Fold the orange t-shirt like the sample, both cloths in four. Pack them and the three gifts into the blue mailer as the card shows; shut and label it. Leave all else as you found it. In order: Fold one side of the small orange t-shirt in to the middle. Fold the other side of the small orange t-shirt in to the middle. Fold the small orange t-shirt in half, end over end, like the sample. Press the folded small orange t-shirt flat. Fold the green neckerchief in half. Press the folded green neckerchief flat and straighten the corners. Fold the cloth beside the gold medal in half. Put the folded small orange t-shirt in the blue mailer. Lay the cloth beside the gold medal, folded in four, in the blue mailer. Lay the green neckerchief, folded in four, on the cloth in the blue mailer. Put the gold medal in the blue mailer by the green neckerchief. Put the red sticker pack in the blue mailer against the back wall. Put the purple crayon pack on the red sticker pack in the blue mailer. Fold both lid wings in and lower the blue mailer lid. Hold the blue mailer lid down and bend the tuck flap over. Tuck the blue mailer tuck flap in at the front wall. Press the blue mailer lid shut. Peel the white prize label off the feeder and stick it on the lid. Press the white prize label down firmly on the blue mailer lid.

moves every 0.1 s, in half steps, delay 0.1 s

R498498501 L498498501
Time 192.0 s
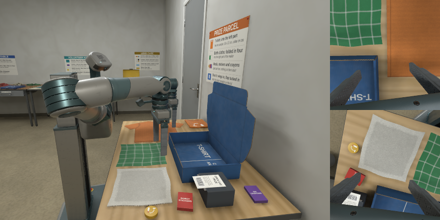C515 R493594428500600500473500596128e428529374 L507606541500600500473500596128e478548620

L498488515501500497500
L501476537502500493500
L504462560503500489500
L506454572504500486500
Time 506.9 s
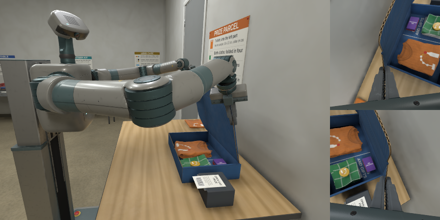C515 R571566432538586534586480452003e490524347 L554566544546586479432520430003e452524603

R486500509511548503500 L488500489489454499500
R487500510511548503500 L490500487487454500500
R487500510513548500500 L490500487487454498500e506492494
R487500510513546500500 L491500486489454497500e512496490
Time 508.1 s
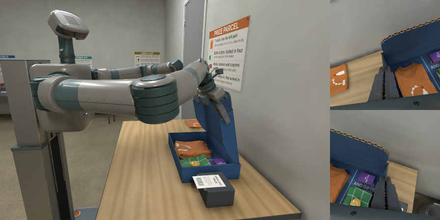C515 R566567438555583512526497404003e494524353 L551567537556583504503503400003e457523598

R495500516511546503500 L501500483489454499500
R495500516511546501500 L501500483489454499500
R497500518511546503500 L501500483487454500500
R497500518511544503500 L503500484487456500500
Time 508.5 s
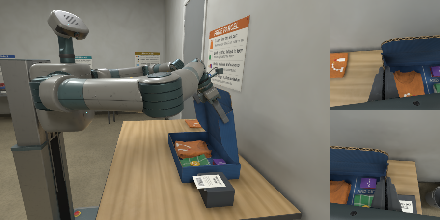C515 R566567441556583501495505400003e497523360 L552567535554583515533496406003e463523592

R499500517511542503500 L503498484489456499500
R498500515511540501500 L504498486489460499500
R500500515509536501500 L504498486491464499500
R500500513509532501500 L503498489491468499500
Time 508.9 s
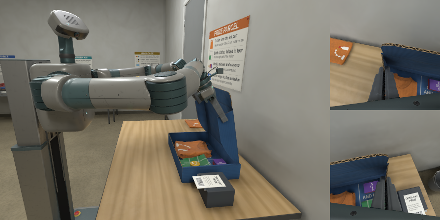C515 R566567442555583494475509404003e500523368 L553567533550584522552491415003e468522585

R499500511507526502500 L503498491493474498500e519498473
R499500509506520500500 L502500493493480498500e514496479
R498500507504512501500 L500500494496488499500
L499500496
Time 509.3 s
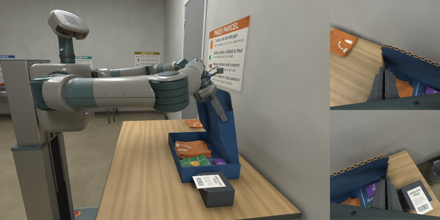C515 R567567444554584489462513408003e501523372 L553567532548584525563487423003e470522582

hold
hold
R496500501500494500511
R496500499498490501525
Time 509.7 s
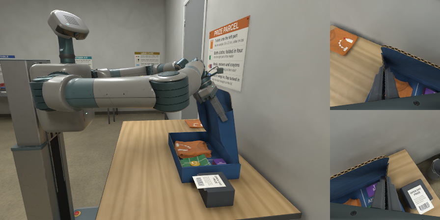C515 R567567444554584489461513409014e501523373 L554567532548584526563487424003e470521582

R496500495496480499500
R495500491494470500510
R494500487491462499500
R494500487491462499500
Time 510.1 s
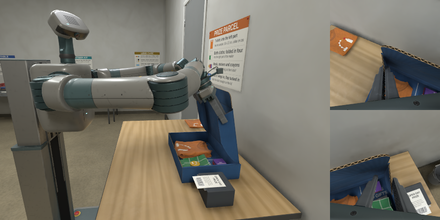C515 R566567442555583495479509403038e500523368 L554567532548584526563487424003e470521582

R496500489494470500500
R496500493496480499500
R497498497498488501500
R497498499
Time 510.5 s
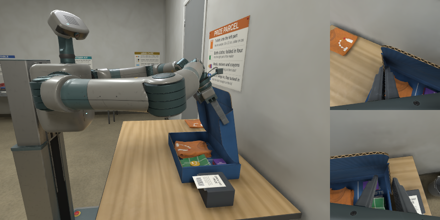C515 R566567441556583500490506401038e498524363 L554567532548584526563487424003e470521582

hold
hold
hold
R498498501500498506497 L496500501502508499500
R496498499500496515500 L494500502504516501500
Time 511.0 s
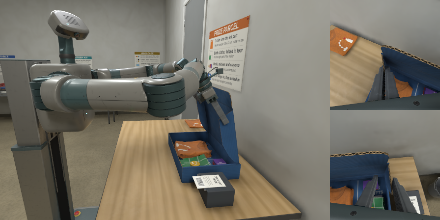C515 R566567441555584500491506401036e498524363 L554567532548584525563487423003e470521582

R496498499500492525497e505486515 L493500504506528500500
R495498497499488530500 L492500507507534502500
R495498497497486532497 L490500509509538501500
R494496495499484530500 L491502511509538501500
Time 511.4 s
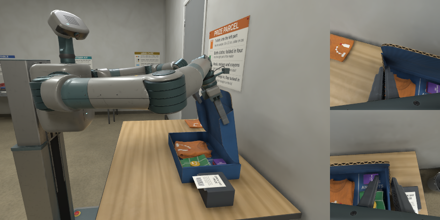C515 R565568441539592503497504400030e499521365 L553567533552583519545492411003e467522587

R494496495497484524497 L493502511509536501500
R496498495497486516500 L493502511507530502500
R497498497499492509497 L495500506504520501500
R497498499499496504500 L497500503
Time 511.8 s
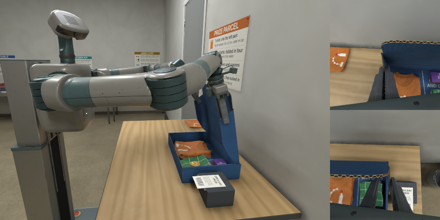C515 R565567440530595504504503400025e499520368 L552567534554583514531496405003e463522591

R497498499501500502497
R497498499500500500500
R498498501499500498497
L498500501500500500500
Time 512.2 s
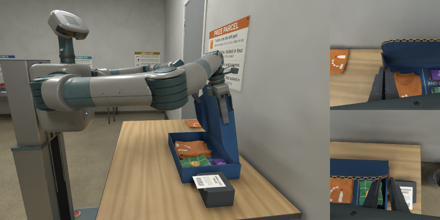C515 R565567440529596504504503400019e499520368 L552567535554583513529496405003e463522592

R498498501500500500497
hold
R498498501500500500497
hold
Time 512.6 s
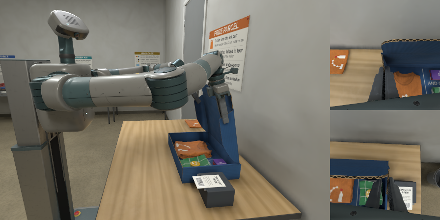C515 R565567440529596504505503400014e500520368 L552567535554583513529496404003e463522592

R498498501500500500497
hold
R498498501500500500497
hold
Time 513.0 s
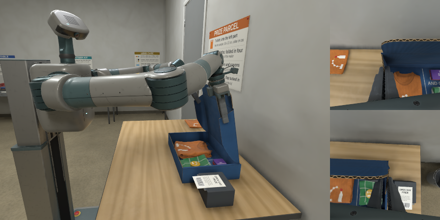C515 R565567440529596504505503400008e500520368 L552567535554583513529496404003e463522592

R498498501500500500497
hold
hold
hold
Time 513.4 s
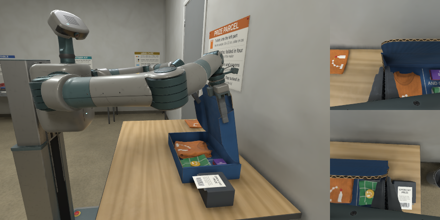C515 R565567440529596504504502400003e500520368 L552567535554583514529496404003e463522592

hold
L497500499500498500510
R496500501501500497500 L496502499498496501500
R487504500502500493500 L486506496497496499500
R477510499502500487500 L475508495496496499500
R465516496503500482500 L464514492496496499500
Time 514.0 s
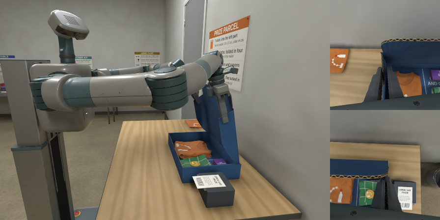C515 R564568440532595504504503400003e499521366 L550568534554583514531495405013e462523592

R459520496502500480500 L458518492496498499500
R456524495504500478500 L455520491496500499500
R456526495504498478500 L455522491496502499500
R456528495504498478500 L458524492496502499500
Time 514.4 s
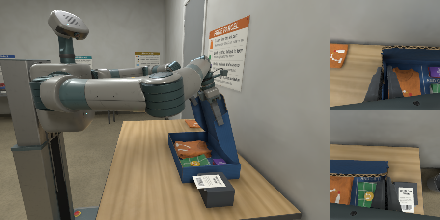C515 R559571439543590505504504400003e496525357 L544571533554583512532493405013e460525595

R458530494502500480500 L460524494495502497500
R461528495503500482500 L465524494497502497500
R466526498503500484500 L469522495499502496500
R477520499 L480514496
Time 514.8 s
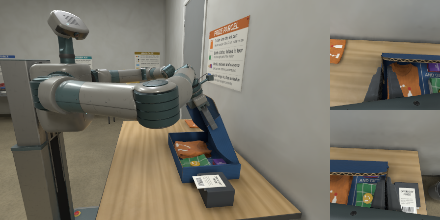C515 R552576438556583507505505400003e493529351 L537576532556582510530490405013e457529599

L489506497499500498500
hold
hold
hold
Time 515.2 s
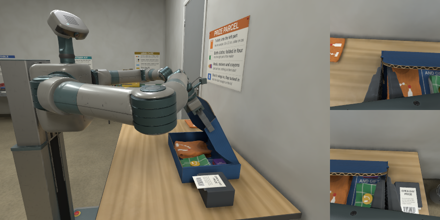C515 R550577438558581508505506400003e492530350 L536577532557582509530490405013e456530599

hold
L500498500
R496502501
L501498502
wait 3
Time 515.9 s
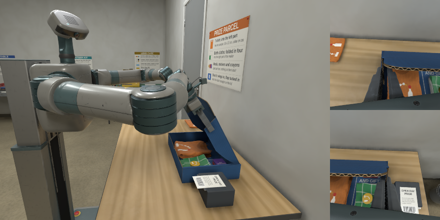C515 R550577438557581508505506400003e492530350 L536577532557582509530490405013e456530599

hold
R498502501 L500498500 B499500500
R503502501 L504498499 B498500500
R507502502 L508498500 B496500500
R509502503 L511498501 B494500500
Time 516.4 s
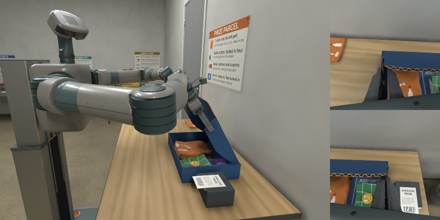C515 R550577438557582508505506400003e492530350 L536577532557582509530490405013e455530599

R513502502 L515498502e506496494 B492500500
R516502503 L517498501 B491500500
R520502504 L521496502 B490500500
R525502505 L524496503 B488500499
